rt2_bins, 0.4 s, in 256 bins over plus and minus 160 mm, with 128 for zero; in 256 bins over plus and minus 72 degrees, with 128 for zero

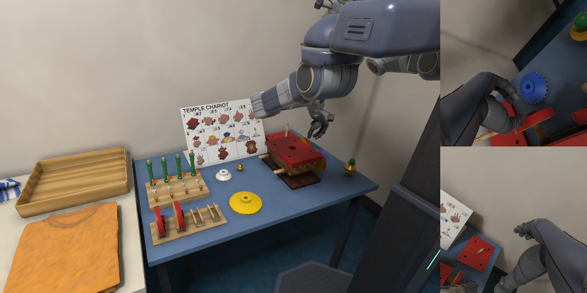R 544 -144 476, 0 0 -100, 100 0 0, 96, tips 15 -12 123, 21 106 124, 4 106 125, -13 107 122, -28 104 102. L 467 -160 91, 25 19 -95, -6 98 18, 26, tips 15 -26 125, 23 -67 125, 6 -67 125, -10 -40 66, -21 -39 59. Base. Camera -338 618 625, 82 -30 -49, -35 -94 -2

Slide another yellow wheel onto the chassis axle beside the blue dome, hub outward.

0 128 128 128 128 128 128 0 128 128 128 128 128 128 128 128 128 128 128 128 128 128 128 136 114 96 144 128 132 185 128 128 128 128 128 128 128 128 128 128 128 128 128 128 129 128 128 128
